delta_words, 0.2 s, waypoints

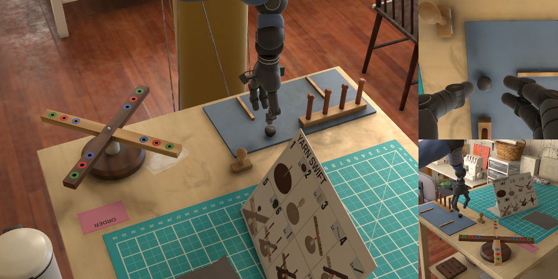R 143 1159 1349, -1 100 0, -32 0 95, 45, tips 0 -34 177, 15 33 178, -15 33 179. Base. Camera 2163, -1 69 73, 100 2 0

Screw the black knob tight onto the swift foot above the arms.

R right 16 down 20 away 4 ccw 1t500501500i500499501m500499500 B500500500
